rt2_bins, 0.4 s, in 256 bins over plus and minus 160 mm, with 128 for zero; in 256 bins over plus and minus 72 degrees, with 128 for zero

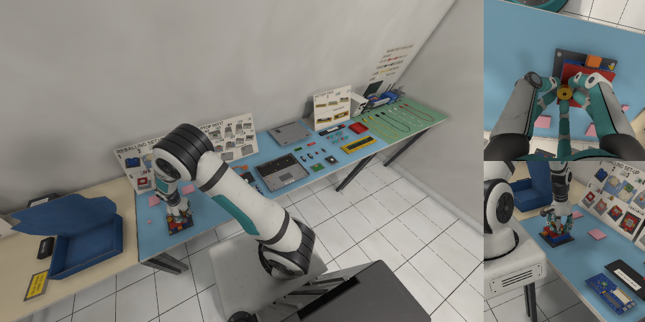R 447 319 66, 0 0 -100, 65 76 0, 32, tips 0 -24 146, 23 -8 146, 14 19 146, -15 20 146, -23 -7 146. Base. Camera 13 160 916, 59 -25 -77, -39 -92 0

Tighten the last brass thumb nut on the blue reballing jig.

0 128 128 128 128 128 210 203 128 128 128 128 128 128 128 128 128 128 128 128 128 128 128 128 128 128
